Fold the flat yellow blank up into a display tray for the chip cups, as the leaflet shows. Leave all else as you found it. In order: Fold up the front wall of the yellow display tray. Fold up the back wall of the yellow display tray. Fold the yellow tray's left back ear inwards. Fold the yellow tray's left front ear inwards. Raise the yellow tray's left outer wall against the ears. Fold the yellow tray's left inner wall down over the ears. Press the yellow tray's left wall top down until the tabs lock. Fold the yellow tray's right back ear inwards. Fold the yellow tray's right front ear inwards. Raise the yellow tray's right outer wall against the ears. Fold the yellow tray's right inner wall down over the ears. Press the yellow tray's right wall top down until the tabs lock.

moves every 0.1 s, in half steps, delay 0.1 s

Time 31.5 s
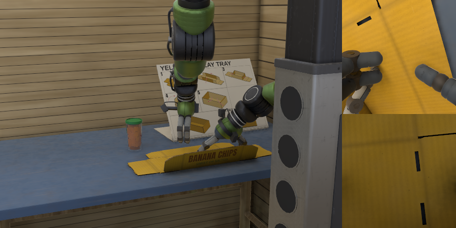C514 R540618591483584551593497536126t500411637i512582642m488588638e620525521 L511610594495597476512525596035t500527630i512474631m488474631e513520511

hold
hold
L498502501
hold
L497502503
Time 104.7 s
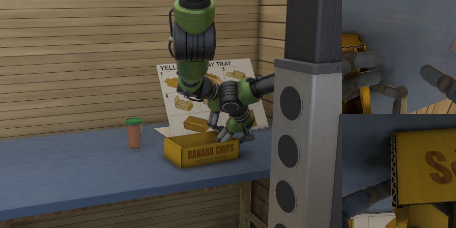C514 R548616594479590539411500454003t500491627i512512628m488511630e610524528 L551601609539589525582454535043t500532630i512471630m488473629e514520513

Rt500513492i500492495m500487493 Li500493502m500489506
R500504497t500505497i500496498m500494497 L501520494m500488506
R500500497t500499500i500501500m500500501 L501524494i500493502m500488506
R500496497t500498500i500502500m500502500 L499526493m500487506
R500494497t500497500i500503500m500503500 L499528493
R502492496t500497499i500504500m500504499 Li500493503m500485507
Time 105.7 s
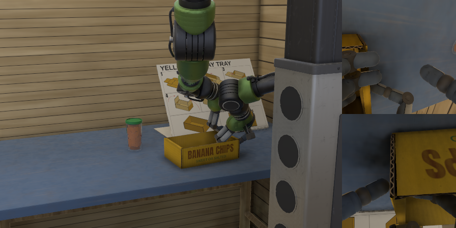C514 R548614593480590539411500454038t500473630i512530633m488526631e611525527 L551601609538589525582455535044t500532630i512470631m488473630e514520513

R502496499t500488513i500524509 L506478498m500482506
R500494497t500494506i500515503 L503470497m500484504
R500490497500500500500i500507502 L498464494i500503499m500488501
R501472492i500491501 L465456482510496500500i500506498m500496499
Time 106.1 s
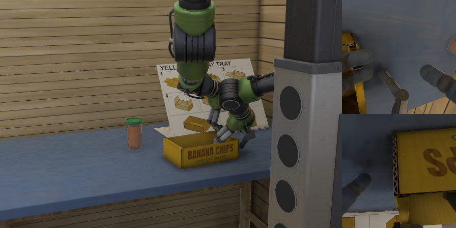C514 R548614593480590539411500454081t500455645i512563647m488545646e612525527 L551597610540588525581453535055t500532630i512462633m488457636e514521510

R504452486i500482500 L422448465518490506500i500506498m500509496
R509434482498500501500i500483499 L388448445521488513500m500513495
R513424484498502504500 L373450431520490518500m500512496
R531412500492504512500 L373458418515490521500
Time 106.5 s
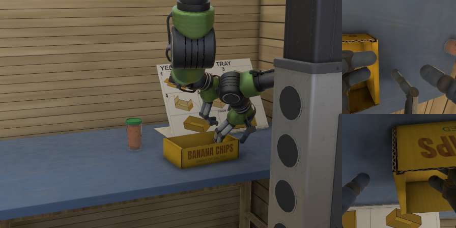C514 R549607591480590539411500454075t500454646i512548647m488544647e616525525 L541590606537587533581453535050t500532630i512468631m488462633e513523499

R556402521487508521500 L375468408512490521500
R580398541482510528500 L382476400511490522500
R589402549481510531500 L384480396509492524500
R570426541486506524500 L387480394510492525500
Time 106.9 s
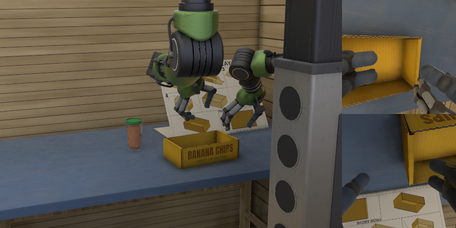C514 R558590594470590532410485459073t500454646i512545647m488544647e627524516 L517584589523587543585460536046t500532630i512468631m488469631e516525477

R540458524 L387480396510492525500
L414486420
L450492455503496510500
hold
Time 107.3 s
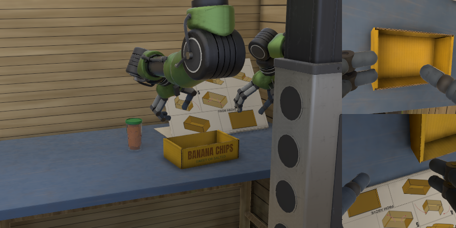C514 R565582598463589528411475461073t500454646i512545647m488544647e628523512 L500580574511587548587468537046t500532630i512468631m488469631e524523468

hold
hold
hold
hold
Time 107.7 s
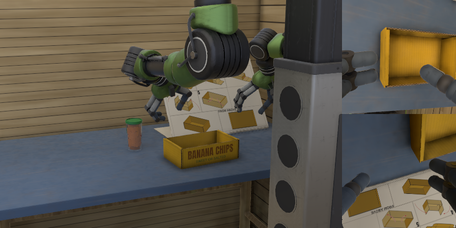C514 R564583599464589529411476461073t500454646i512545647m488544647e628523512 L499580573509587548588470538046t500532630i512468631m488469631e524523468

hold
R501498494
hold
hold
